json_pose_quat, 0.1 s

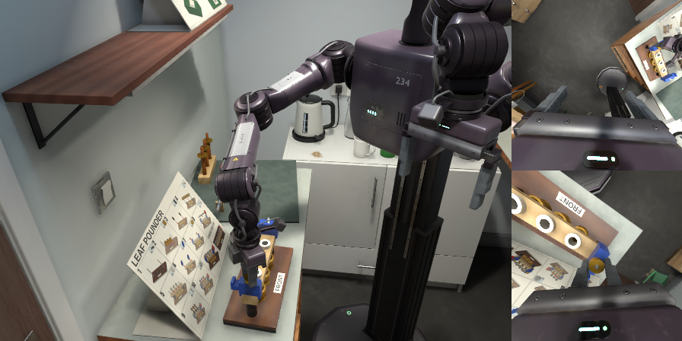R 555 -60 163, 0 0 -100, 21 98 0, 28. L 432 301 574, 0 0 -100, 0 -100 0, 110. Base. Camera 975 542 930, -52 -68 -52, -78 62 -4
{"right": {"position": [0.555, -0.060, 0.163], "rotation": [0.001, -0.108, -0.994, -0.002], "gripper": 0.028}, "left": {"position": [0.432, 0.301, 0.574], "rotation": [0.001, 1.000, 0.000, -0.001], "gripper": 0.110}, "base": [0.000, 0.000, 0.000]}

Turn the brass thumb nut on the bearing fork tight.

{"right": {"position": [0.554, -0.060, 0.163], "rotation": [0.001, -0.107, -0.994, -0.002], "gripper": 0.043}}
